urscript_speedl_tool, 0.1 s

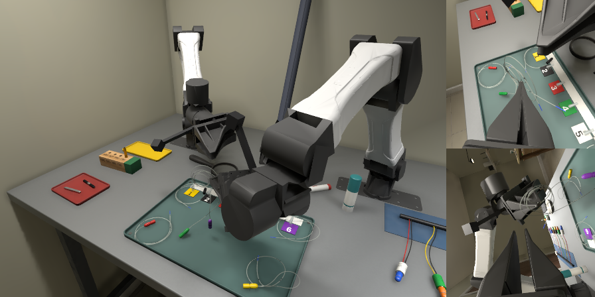R -28 251 468, 46 10 -88, 2 99 12, 13. L -22 284 416, -58 56 59, 80 26 54, 0. Camera 422, 0 46 89, 100 1 0

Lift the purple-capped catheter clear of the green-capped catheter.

speedl(in_tool([0.021, 0.017, 0.025, -0.09, 0.27, 1.05]), a=5) # right
rq_move(211) # right
speedl(in_tool([0.007, -0.017, -0.024, 0.08, -0.15, 0.01]), a=5) # left
rq_move(255) # left
